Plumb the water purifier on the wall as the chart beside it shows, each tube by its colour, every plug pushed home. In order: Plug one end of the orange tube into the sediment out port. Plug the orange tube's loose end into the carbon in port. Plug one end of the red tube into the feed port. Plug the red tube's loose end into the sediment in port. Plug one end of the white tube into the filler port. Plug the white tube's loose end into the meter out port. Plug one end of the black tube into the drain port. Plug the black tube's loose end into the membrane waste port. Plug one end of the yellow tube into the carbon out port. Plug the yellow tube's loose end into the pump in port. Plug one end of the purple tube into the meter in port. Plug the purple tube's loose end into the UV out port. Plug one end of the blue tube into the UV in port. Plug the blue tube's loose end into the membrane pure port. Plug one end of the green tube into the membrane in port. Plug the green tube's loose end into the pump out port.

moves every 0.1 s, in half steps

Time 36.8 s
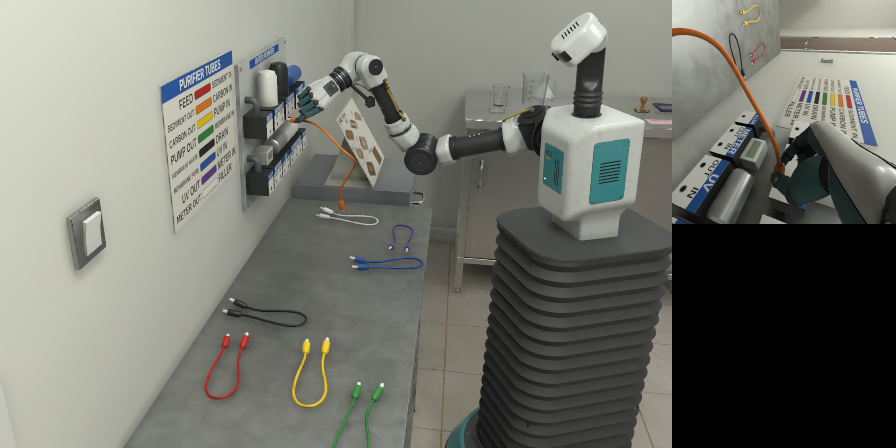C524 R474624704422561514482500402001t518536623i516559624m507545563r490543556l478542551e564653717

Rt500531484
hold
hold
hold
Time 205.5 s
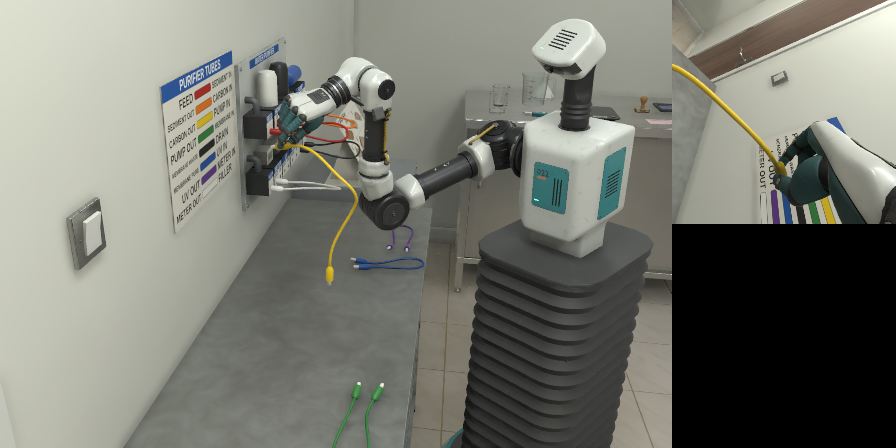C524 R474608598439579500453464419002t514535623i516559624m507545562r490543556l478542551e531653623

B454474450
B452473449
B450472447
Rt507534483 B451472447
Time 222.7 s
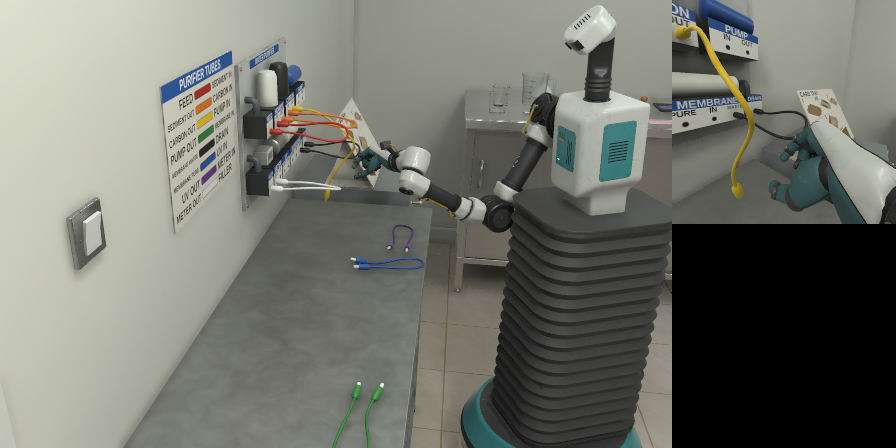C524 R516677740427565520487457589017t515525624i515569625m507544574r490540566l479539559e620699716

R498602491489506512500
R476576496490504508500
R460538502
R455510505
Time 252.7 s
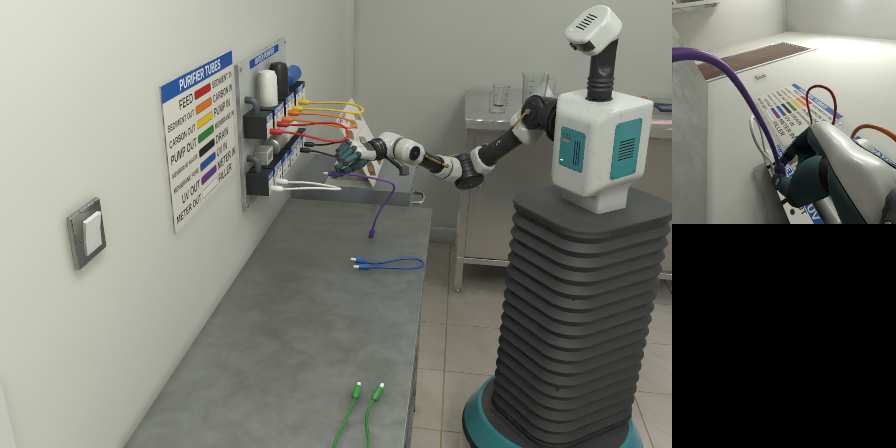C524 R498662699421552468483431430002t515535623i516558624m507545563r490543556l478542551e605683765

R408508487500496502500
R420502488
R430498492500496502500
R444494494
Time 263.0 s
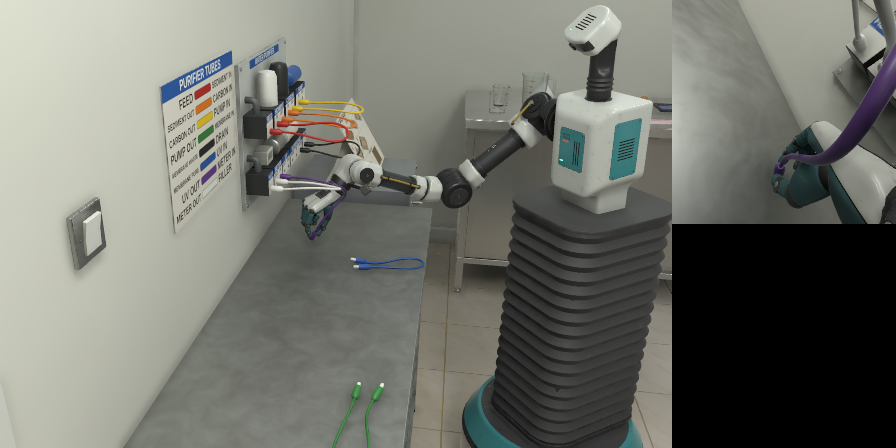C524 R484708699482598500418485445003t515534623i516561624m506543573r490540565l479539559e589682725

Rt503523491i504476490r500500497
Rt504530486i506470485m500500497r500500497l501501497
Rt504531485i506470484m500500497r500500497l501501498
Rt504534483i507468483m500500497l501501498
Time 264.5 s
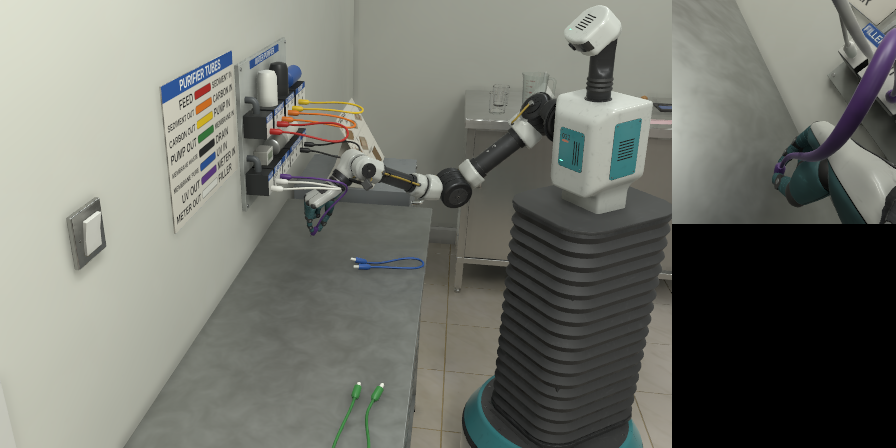C524 R486702700481598500418484445002t515535623i516559624m507545563r490542557l478541551e589682727

R527416542509484521500
R520420536516476533500
R511430521522470543500
R506440508524468545500
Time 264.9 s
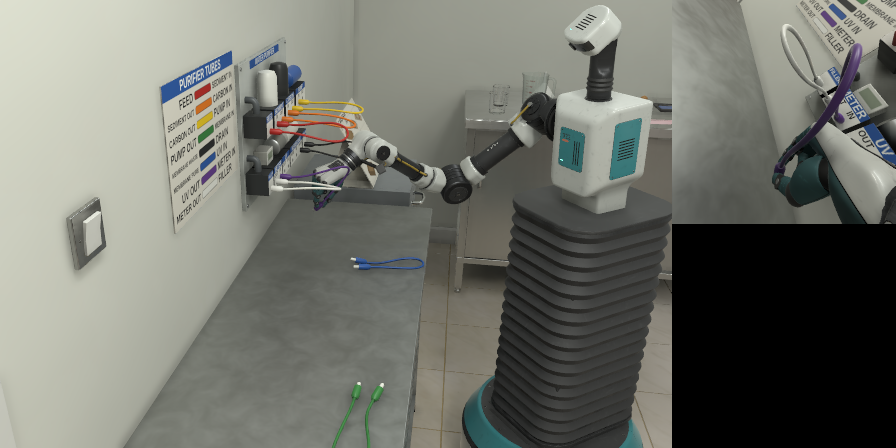C524 R489687707460591505432474431002t515535623i516559624m507545563r490542557l478541551e592684739

R505440503525468548500
R509440498527468550500
R510438494527468550500
R506438491525472548500
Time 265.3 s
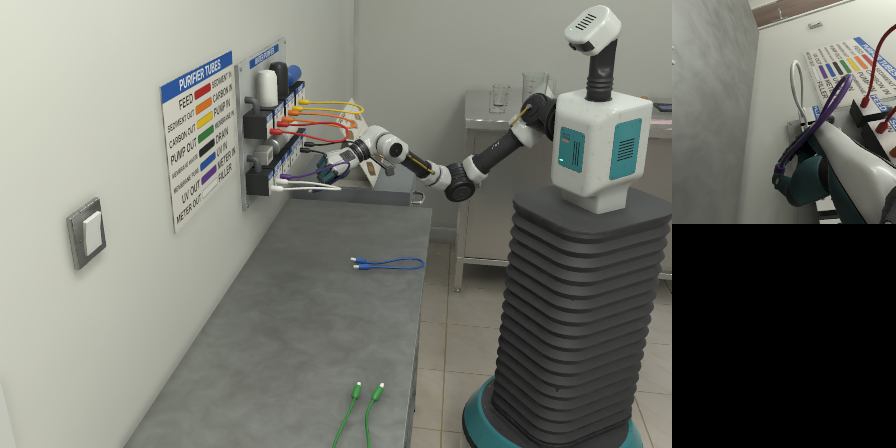C524 R488674708429570508460469413002t515535623i516559624m507545563r490542557l478541551e596685747

R498440493524474545500
R474452497518480535500
R452466502513486524500
R443480504507494512500
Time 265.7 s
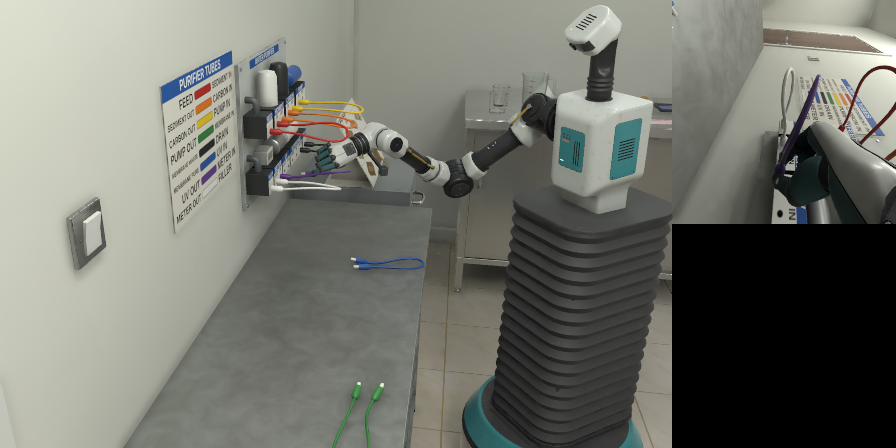C524 R483664707413549504481474405002t515535623i516559624m507545563r490542557l478541551e594682749

R451490504503498505500
R472494503
hold
hold
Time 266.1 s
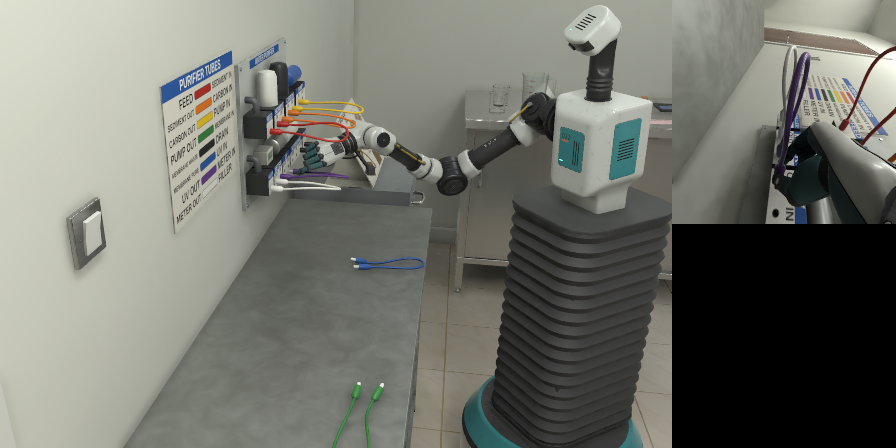C524 R475663708412547504483475405002t515535623i516559624m507545563r490542557l478541551e590680746

hold
R502496499
hold
hold
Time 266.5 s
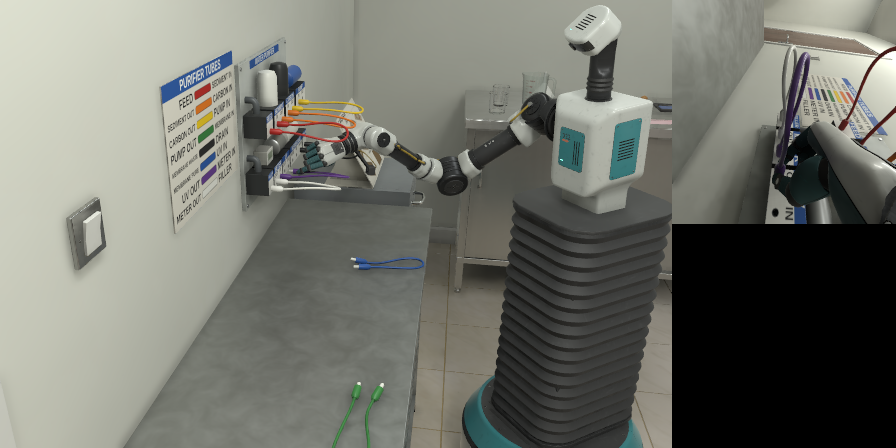C524 R475663708412547504483475405002t515535623i516559624m507545563r490542557l478541551e590680746

hold
hold
R498494500
R494494500
R491494502
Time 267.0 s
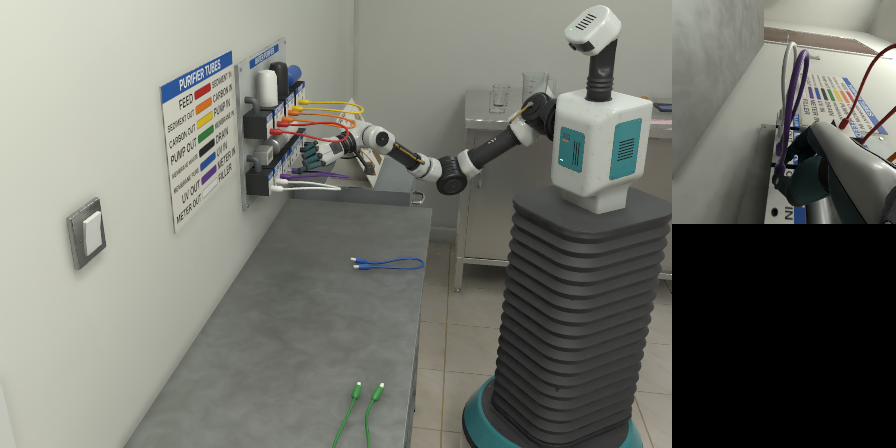C524 R474663708412547504483475405002t515535623i516559624m507545563r490542557l478541551e589679745

R494496500
R494496500
R496494501
R496494501
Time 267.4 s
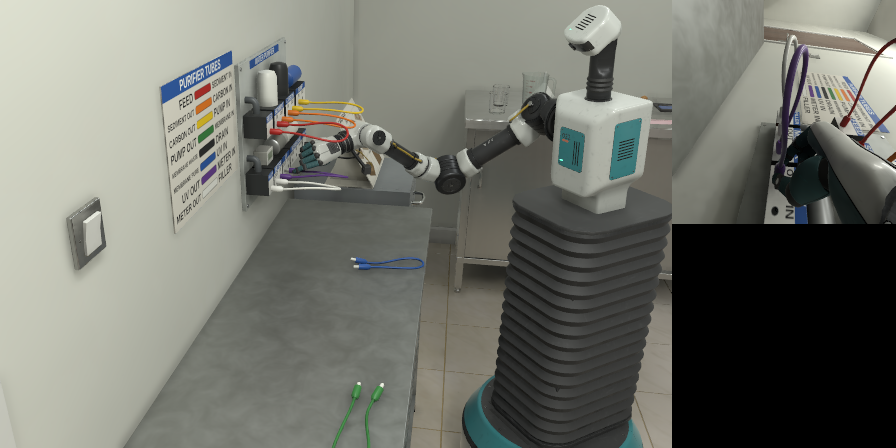C524 R472663708412547504483475405002t515535623i516559624m507545563r490542557l478541551e588678745

R496496501
R496496499
R496496501
hold
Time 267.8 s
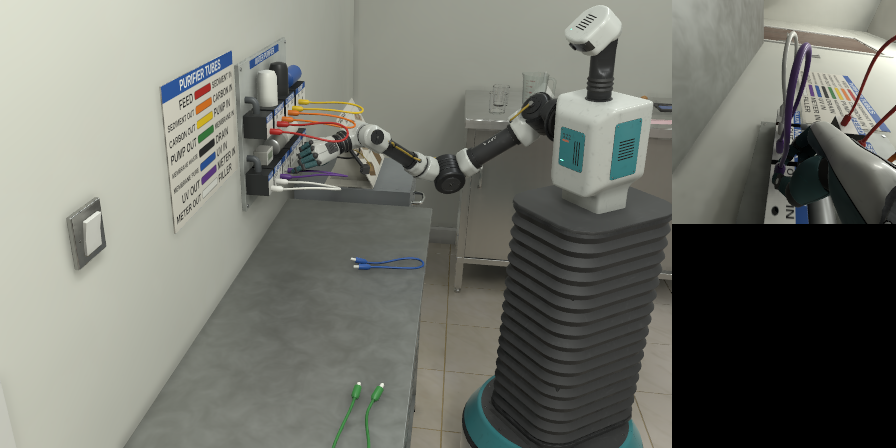C524 R471663708412547503483474405002t515535623i516559624m507545563r490542557l478541551e587677744

R500496502500500500500
hold
hold
R496496501
R491498502
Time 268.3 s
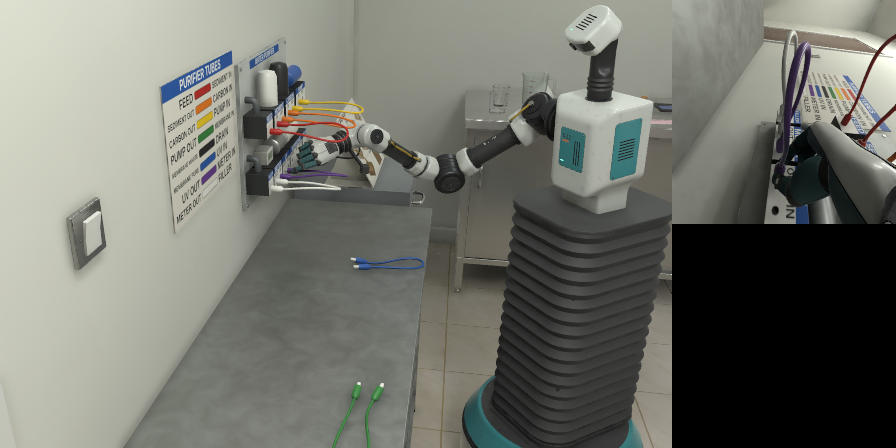C524 R471663709412547503483474405001t515535623i516559624m507545563r490542557l478541551e587677744

R489498503
R491496504
R488496505
R486498505
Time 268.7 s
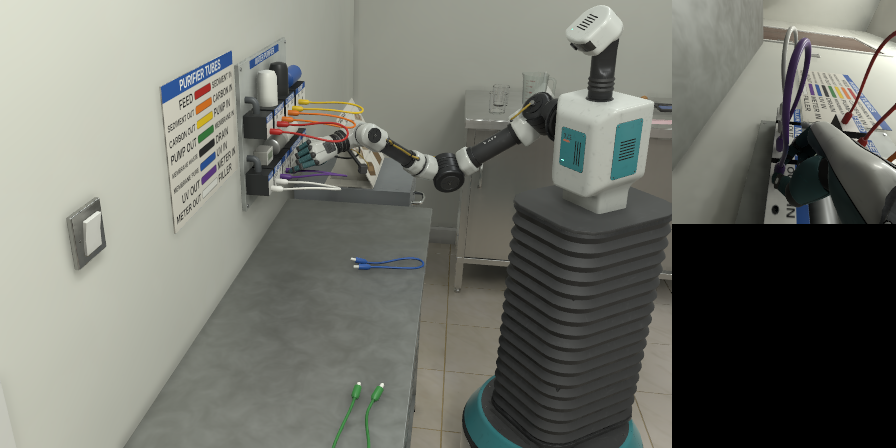C524 R470663709412548503483474405001t516536623i516559624m507545563r490542557l478541551e586676743

R486500505
R484500506
hold
R493498502
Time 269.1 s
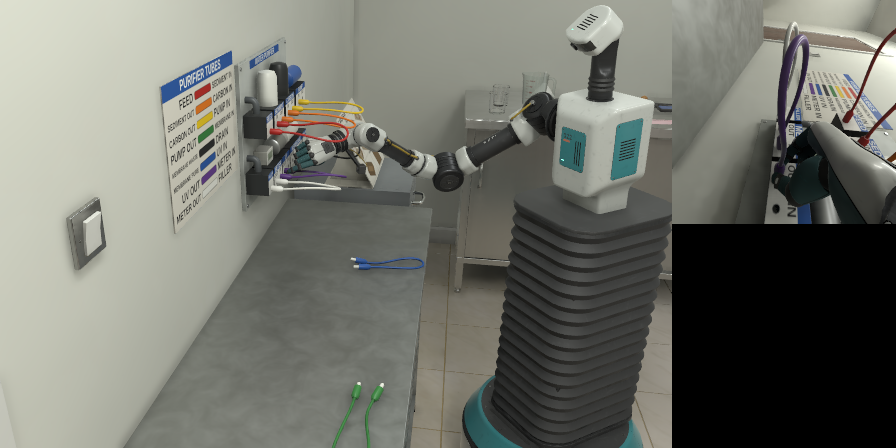C524 R469663709412547503483474405001t516536623i516559624m507545563r490542557l478541551e585675743

R498498501
R504496501
R508496500
R511496499
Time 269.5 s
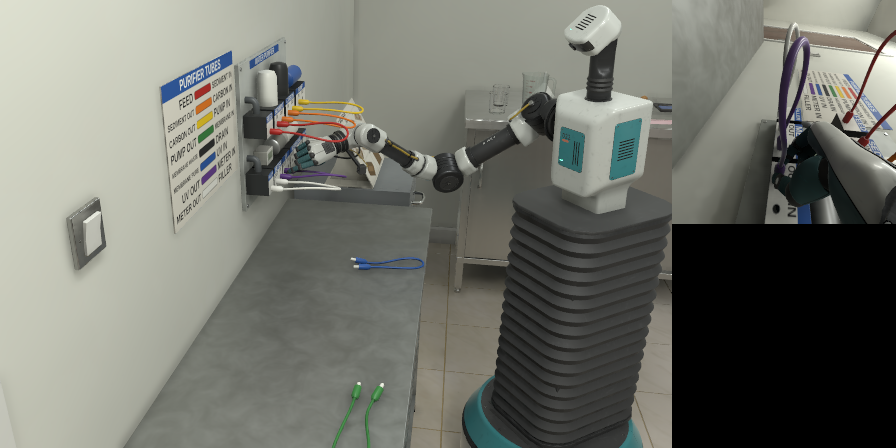C524 R469663709412547503483474405001t516535623i516559624m507545563r490542557l478541551e586676743

R511496499
hold
hold
R504496499t502518493i503482493
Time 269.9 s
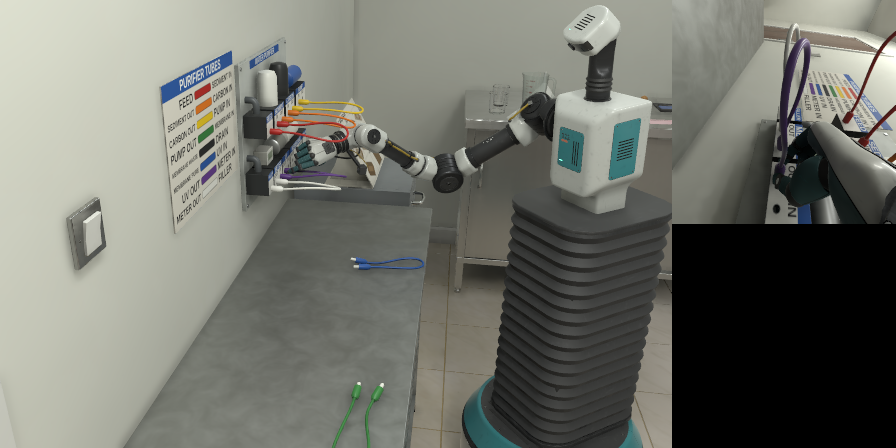C524 R469663709412547503483474405002t515536623i516560624m507545563r490542557l478541551e586676743

R500496500t501500500i500499500
R500496500t500498500i500502500
Rt500496500i500504500
Rt500492500i500507500m500500502r500500502l500499501
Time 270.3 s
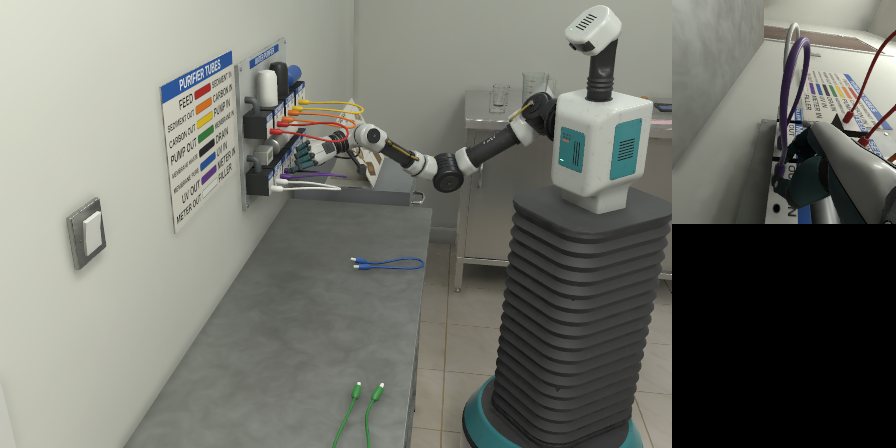C524 R469663709412547503483475405007t515532623i516563625m507545563r490542557l478541551e586676743

R504494499t500492501i500508501m500497504r500500504l500499504
R524482502498500500500i500504501m500498507r500499503l500499503
R548472504m500499507r500498506l501499505
R576472492501500502500m500501506r500499505l501499504
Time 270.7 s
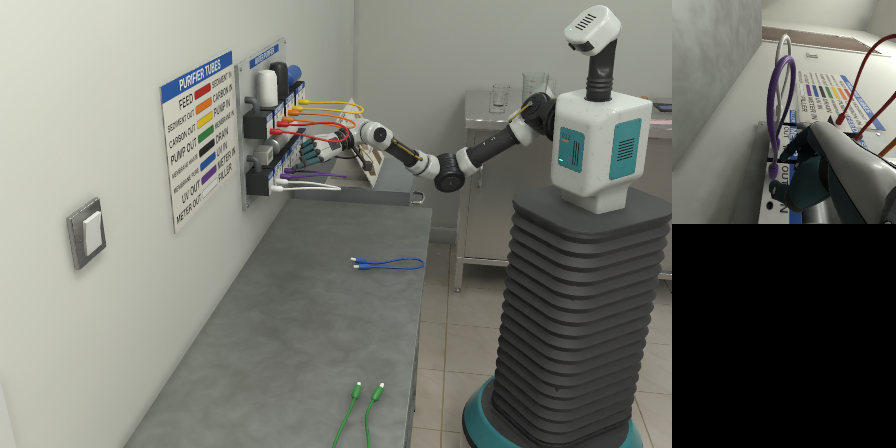C524 R475660710412547503482474405016t515525624i516569626m507542571r490540563l479540556e588677747

R593476474507498506500i499500500m500500502r500499505l501499504
R600470449514496510500m500500502r500500502l500500502
R600458432523496516500m499501502r500500501
R598446430526500521500
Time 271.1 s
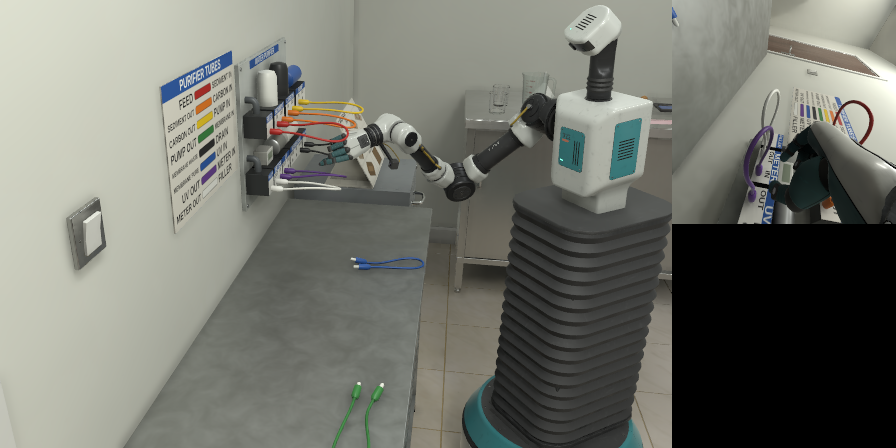C524 R495653700408538506487484402016t515525624i515569626m506543574r490540566l479539559e596685747

R595440444523504522500
R585440466518508519500
R576446486513510516500
R563458497510510511500
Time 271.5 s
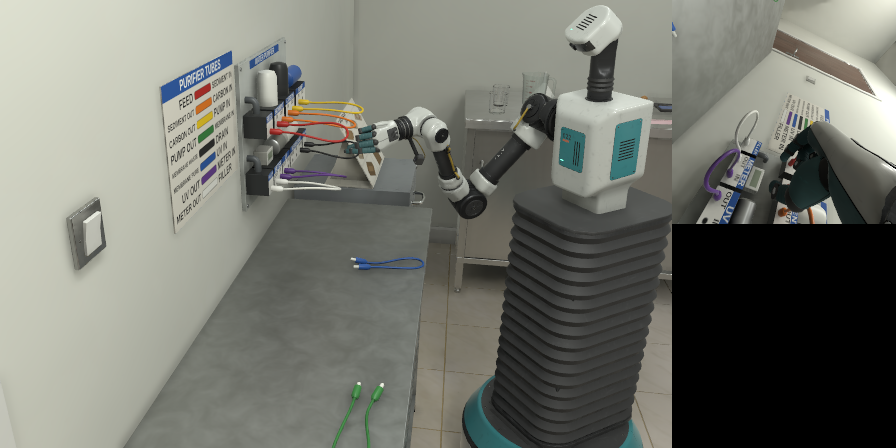C524 R512641695404525515483493402017t515525624i515570626m506544574r490540566l479539559e601693730

R549470502507508506500
R529480501503506503500
hold
hold
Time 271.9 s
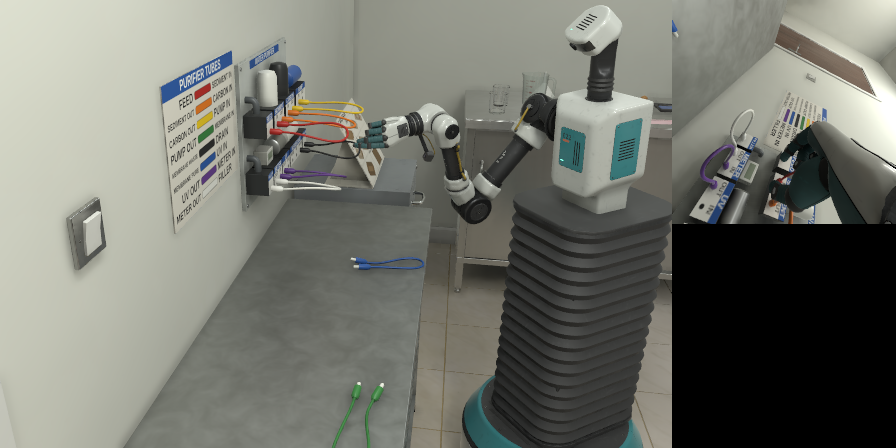C524 R516639695404522519479494402017t515525624i515570626m506544574r490540566l479539559e603694723

hold
hold
hold
R503496497
R503496495
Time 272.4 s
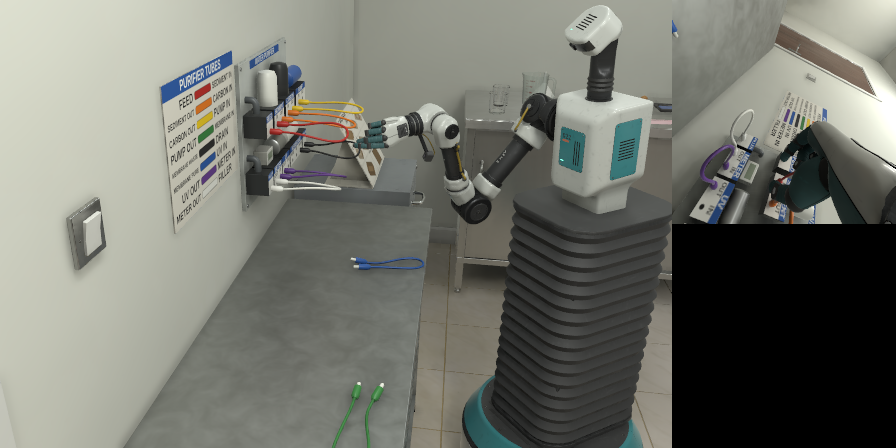C524 R516639695404523519479494402017t515525624i515570626m506544574r490540566l479539559e603694722

hold
hold
hold
R504496501 B500500505
B500500519
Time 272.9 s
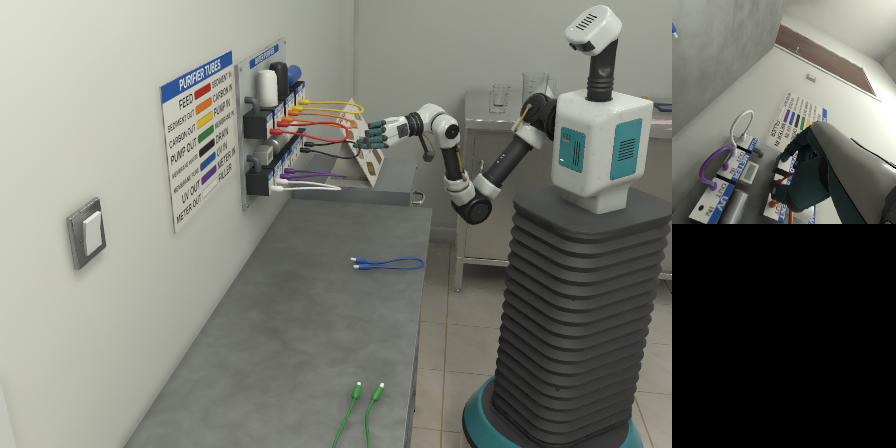C524 R516639694404523518480494402017t515525624i515570626m506544574r490540566l479539559e603694721

B500500537
B500499551
B500499555
B500499549
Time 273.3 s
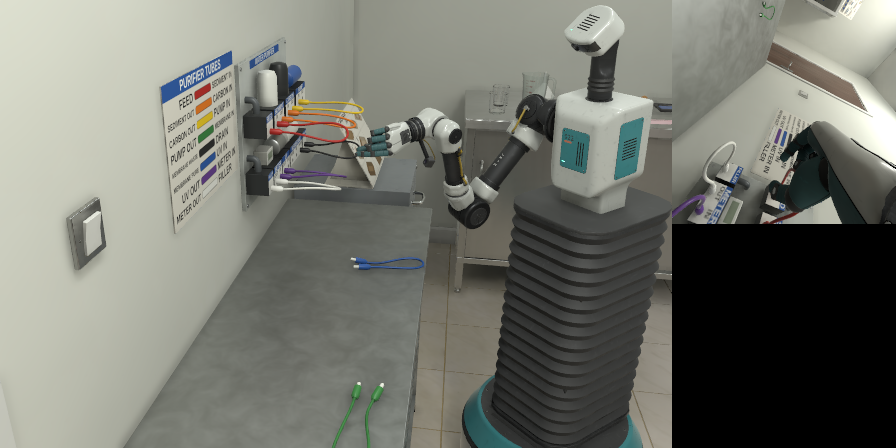C524 R517639674403523506493494400017t515525624i515570626m506544574r490540566l479539559e599694712

B500500535
B500500516
hold
hold
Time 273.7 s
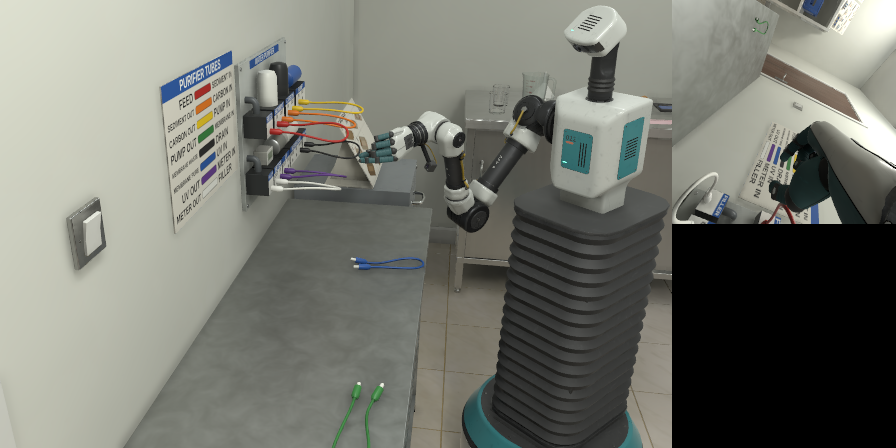C524 R518639663403522500499495400017t515525624i515570626m506544574r490540566l479539559e598694707

hold
hold
hold
R503500497
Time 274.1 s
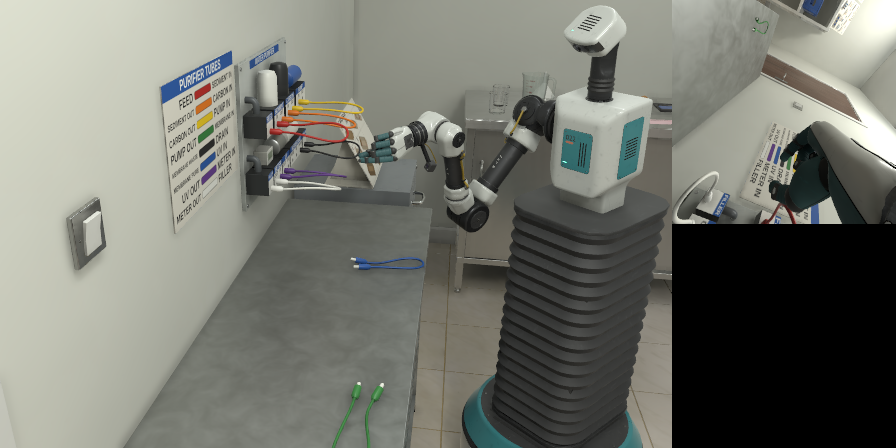C524 R518639664403522500499494400017t515525624i515570626m506544574r490540566l479539559e598694707

R502522492501498494500
R501550488503494486500
R502580482505492481500
R505600479504490476500
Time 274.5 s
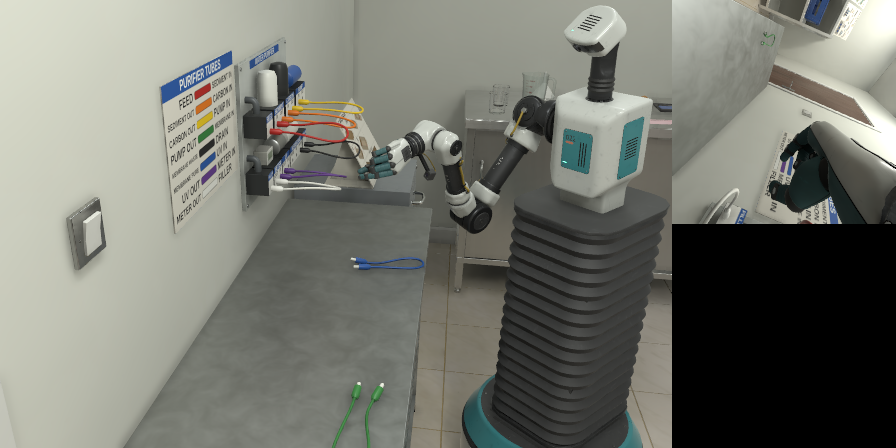C524 R518652661405532497503497400017t515525624i515570626m506544574r490540566l479539559e601696710

R512618478505490470500
R515624483506490468500
R520624486506492468500
R523618491503494472500
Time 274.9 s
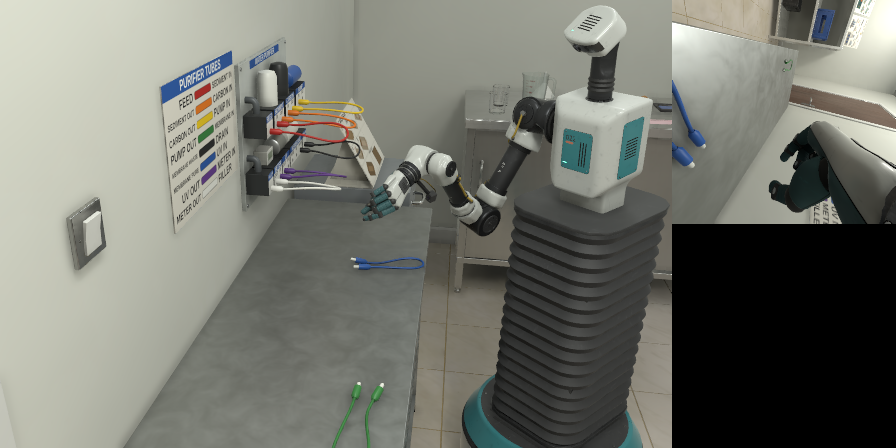C524 R521679658415552493509500400017t515525624i515570626m506544574r490540566l479539559e609701715

R522606495502494478500
R517592498502496482500
R510570501
R506554500
